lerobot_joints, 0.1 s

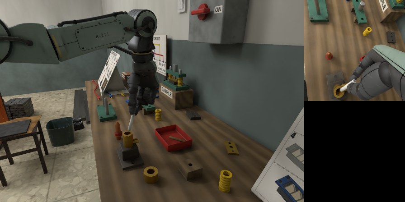R joints -31 26 74 7 -96 -29, 526 298 161, -28 -40 -87, 39 78 -49, 0, tips 19 44 148, 22 69 150, 8 52 80, -13 49 72. Torso joints 827. Camera 562 -252 396, 4 93 -35, 100 -5 -3
{"j1.pos": -30.8, "j2.pos": 26.4, "j3.pos": 74.1, "j4.pos": 6.9, "j5.pos": -95.5, "j6.pos": -29.5, "grip.pos": 0, "thumb_x.pos": 19.3, "thumb_y.pos": 44.1, "thumb_z.pos": 148.5, "index_x.pos": 21.9, "index_y.pos": 68.6, "index_z.pos": 150.1, "middle_x.pos": 8.4, "middle_y.pos": 52.3, "middle_z.pos": 80.1, "ring_x.pos": -13.5, "ring_y.pos": 49.5, "ring_z.pos": 71.6, "t1.pos": 827.1}

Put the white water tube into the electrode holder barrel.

{"j1.pos": -28.9, "j2.pos": 21.6, "j3.pos": 82.3, "j4.pos": 10.1, "j5.pos": -93.7, "j6.pos": -30.9, "grip.pos": 0, "thumb_x.pos": 19.7, "thumb_y.pos": 50.4, "thumb_z.pos": 147.1, "index_x.pos": 22.4, "index_y.pos": 62.9, "index_z.pos": 148.4, "middle_x.pos": 8.3, "middle_y.pos": 52.6, "middle_z.pos": 79.1, "ring_x.pos": -13.5, "ring_y.pos": 49.6, "ring_z.pos": 70.5, "t1.pos": 827.0}
